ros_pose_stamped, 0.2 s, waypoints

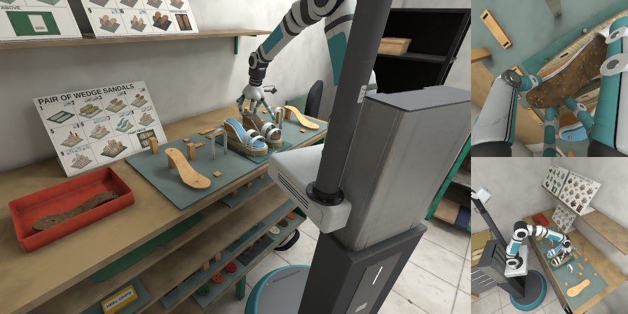R 604 62 123, 16 2 -99, -44 90 -5, 49, tips 0 -33 146, 111 -36 130, 19 28 147, -18 25 147, -112 -36 130. Base. Camera -402 577 543, 79 -35 -51, -39 -92 2
pose: {position: {x: 0.6035, y: 0.0622, z: 0.1233}, orientation: {x: -0.228, y: 0.970, z: -0.006, w: 0.081}}
gripper: {position: 0.0489}
thumb: {thumb_x: 0.0000, thumb_y: -0.0330, thumb_z: 0.1465}
index: {index_x: 0.1115, index_y: -0.0361, index_z: 0.1304}
middle: {middle_x: 0.0192, middle_y: 0.0277, middle_z: 0.1467}
ring: {ring_x: -0.0176, ring_y: 0.0251, ring_z: 0.1465}
little: {little_x: -0.1119, little_y: -0.0361, little_z: 0.1302}
base: {forward: 0.0000, left: 0.0000, turn_left: 0.000}

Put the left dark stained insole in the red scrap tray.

pose: {position: {x: 0.6035, y: 0.0622, z: 0.1234}, orientation: {x: -0.229, y: 0.970, z: -0.007, w: 0.081}}
gripper: {position: 0.0330}
thumb: {thumb_x: 0.0000, thumb_y: -0.0206, thumb_z: 0.1416}
index: {index_x: 0.1054, index_y: -0.0340, index_z: 0.1354}
middle: {middle_x: 0.0135, middle_y: 0.0175, middle_z: 0.1427}
ring: {ring_x: -0.0127, ring_y: 0.0168, ring_z: 0.1427}
little: {little_x: -0.1052, little_y: -0.0340, little_z: 0.1359}
